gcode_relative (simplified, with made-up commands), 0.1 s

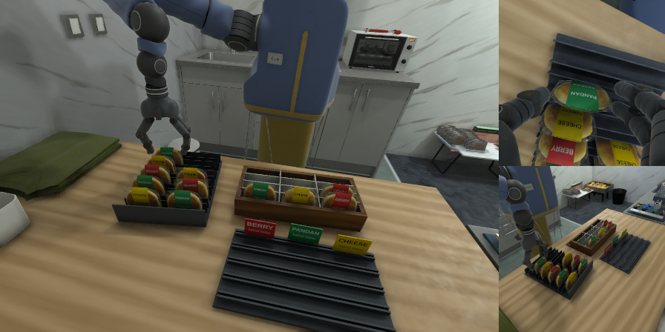R 610 -295 96, 0 -1 -100, -46 89 0, 85, tips 0 -55 177, 15 53 178, -15 54 179. Base. Camera 1167 160 503, -79 -23 -57, -31 95 5

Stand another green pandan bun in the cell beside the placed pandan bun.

G91 G1 X0.0 Y0.0 Z0.0 A0.0 B0.0 C0.0 S84.2
M100 (thumb) 0.0 2.1 0.0
M100 (index) 0.0 -2.2 0.0
M100 (middle) 0.0 -1.8 -0.5
